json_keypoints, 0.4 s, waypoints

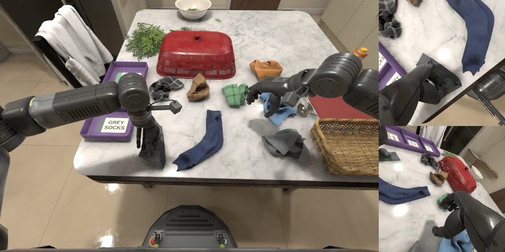R 464 -232 132, 0 0 -100, 82 57 0, 57, tips 15 11 124, 21 82 125, 4 83 125, -13 83 122, -27 85 109. L 336 127 58, -67 11 -73, -72 11 68, 1, tips 17 -41 123, 20 -59 126, 5 -56 125, -12 -51 122, -28 -52 110. Base. Head 0 52. Camera 107 -1 561, 55 0 -84, 0 -100 0
{"right": {"points": [463.6, -231.7, 251.9, 432.4, -253.7, 131.9, 495.0, -209.8, 131.9], "thumb": [14.6, 10.8, 124.4], "index": [21.3, 81.8, 125.4], "middle": [4.1, 82.8, 125.2], "ring": [-12.5, 82.9, 121.6], "little": [-27.4, 84.6, 109.2]}, "left": {"points": [416.9, 114.4, 145.8, 328.4, 128.4, 65.2, 343.8, 126.1, 50.8], "thumb": [16.9, -41.4, 122.7], "index": [20.2, -59.2, 125.7], "middle": [4.7, -56.1, 125.4], "ring": [-12.2, -51.1, 122.1], "little": [-27.8, -52.4, 109.6]}, "base": [0.0, 0.0, 0.000], "head": [0.001, 0.906]}

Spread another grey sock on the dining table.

{"right": {"points": [463.4, -231.7, 252.0, 432.3, -253.5, 132.0, 494.7, -209.9, 132.1], "thumb": [14.6, 10.9, 124.4], "index": [21.2, 81.9, 125.4], "middle": [4.1, 83.0, 125.3], "ring": [-12.5, 83.0, 121.6], "little": [-27.8, 84.3, 109.1]}, "left": {"points": [405.9, 112.1, 142.2, 317.3, 130.4, 62.7, 331.4, 127.5, 48.9], "thumb": [19.2, -67.7, 109.4], "index": [20.3, -40.8, 118.5], "middle": [4.9, -47.1, 121.1], "ring": [-12.2, -51.7, 122.0], "little": [-27.8, -52.3, 109.6]}, "base": [-0.2, 0.2, 0.000], "head": [-0.001, 0.904]}
